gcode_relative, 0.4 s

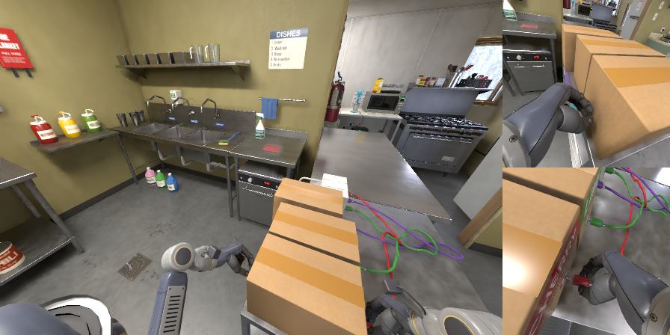R 389 -199 64, -25 39 -89, 93 -17 -34, 14, tips 15 34 123, 24 63 126, 7 63 125, -10 43 56, -22 42 51. L 410 136 83, -5 -71 -70, -100 7 0, 4, tips 15 -38 125, 23 -57 126, 6 -56 126, -10 -40 66, -21 -39 60. Base. Camera 119 32 639, 82 29 -49, 33 -94 0

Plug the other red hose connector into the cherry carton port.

T1 G91 G1 X-0.2 Y-0.8 Z0.3 A0.0 B0.0 C0.0 S0.1
T2 G91 G1 X0.1 Y-0.6 Z0.0 A0.0 B0.0 C0.0 S3.4
M100 (base) 0.1 -0.1 -0.1
